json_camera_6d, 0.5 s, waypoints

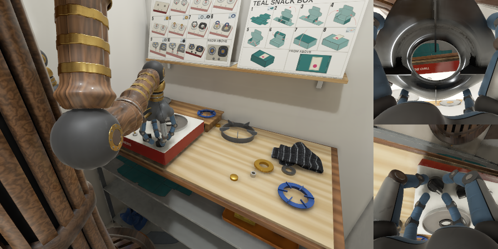R -116 59 812, 1 88 47, -43 -42 80, 50, tips 0 -35 178, 35 -1 179, 0 35 179, -34 0 179. L -510 -5 831, 13 81 57, -99 14 2, 195, tips 0 126 167, 127 0 167, 0 -127 167, -127 0 168. Base. Camera 1362, -1 -88 -47
{"right": {"position": [-0.116, 0.059, 0.812], "rotation": [-0.901, 0.213, -0.377, -0.433, -0.424, 0.796], "gripper": 0.050, "thumb": [0.000, -0.035, 0.178], "index": [0.035, -0.001, 0.179], "middle": [0.000, 0.035, 0.179], "ring": [-0.034, 0.000, 0.179]}, "left": {"position": [-0.510, -0.005, 0.831], "rotation": [0.067, 0.571, -0.818, -0.989, 0.143, 0.019], "gripper": 0.195, "thumb": [0.000, 0.126, 0.167], "index": [0.127, 0.000, 0.167], "middle": [0.000, -0.127, 0.167], "ring": [-0.127, 0.000, 0.168]}, "base": [0.000, 0.000, 0.000]}

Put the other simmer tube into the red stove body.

{"right": {"position": [-0.074, 0.045, 0.791], "rotation": [-0.920, 0.189, -0.344, -0.392, -0.429, 0.814], "gripper": 0.040, "thumb": [0.000, -0.031, 0.178], "index": [0.029, 0.000, 0.178], "middle": [0.000, 0.030, 0.179], "ring": [-0.028, 0.000, 0.178]}, "left": {"position": [-0.510, -0.005, 0.831], "rotation": [0.067, 0.571, -0.818, -0.989, 0.144, 0.019], "gripper": 0.195, "thumb": [-0.004, 0.084, 0.178], "index": [0.061, 0.000, 0.180], "middle": [0.002, -0.062, 0.181], "ring": [-0.064, -0.001, 0.180]}, "base": [0.000, 0.000, 0.000]}
